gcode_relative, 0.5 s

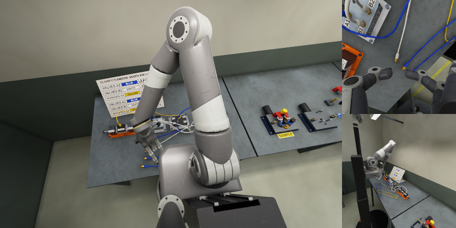R 264 254 139, -4 2 -100, -84 -54 2, 27, tips 0 -27 158, 30 123 158, 0 24 160, -30 124 157. Base. Head -7 62. Camera 3 149 981, 47 -6 -88, -13 -99 0

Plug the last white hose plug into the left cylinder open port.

G91 G1 X-5.1 Y11.7 Z-82.8 A4.6 B3.6 C15.8 S26.9
